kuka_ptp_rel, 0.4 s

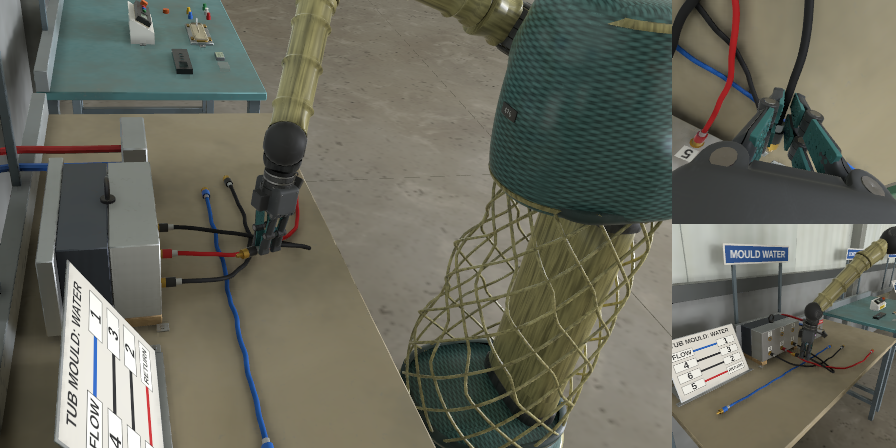R joints 112 4 42 91 -67 -44 47, 764 95 125, 10 4 -99, -40 92 0, 12. Torso joints 768. Camera 1036 1191 925, -30 -78 -54, -95 28 12

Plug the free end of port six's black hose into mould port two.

PTP_REL {A1 1.52, A2 3.15, A3 -1.36, A4 -5.01, A5 5.63, A6 -3.50, A7 4.91}
GRIP(0.0)
